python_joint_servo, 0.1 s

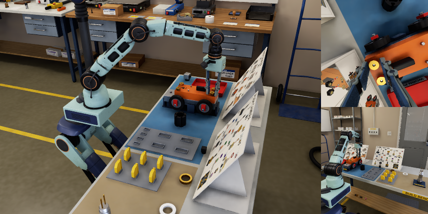R joints -13 40 7 61 -4 79 117, 612 173 138, 0 0 -100, -99 14 0, 31. Torso joints 245. Base. Camera 883 -1155 848, -33 79 -51, 93 37 -3
arm.servo_j([-0.221, 0.703, 0.125, 1.068, -0.078, 1.377, 2.047])
arm.gripper.move(0.031)
torso.move(0.245)
base.move(0.000, 0.000, 0.000)

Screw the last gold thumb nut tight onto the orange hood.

arm.servo_j([-0.169, 0.710, 0.218, 1.068, -0.133, 1.380, 1.581])
